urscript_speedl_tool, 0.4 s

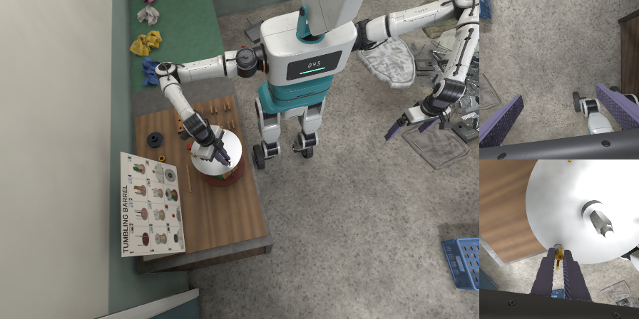R -147 934 405, 26 96 -9, 33 0 94, 15. L 573 923 489, 0 100 0, -98 0 -21, 128. Base. Camera 1163, -9 91 40, 100 10 0

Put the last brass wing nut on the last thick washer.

speedl(in_tool([-0.019, -0.002, 0.015, 0.00, 0.00, 0.00]), a=5) # right
rq_move(255) # right
speedl(in_tool([0.000, 0.000, 0.000, 0.00, 0.00, 0.00]), a=5) # left
rq_move(0) # left
set_base([0.000, 0.000, 0.000])
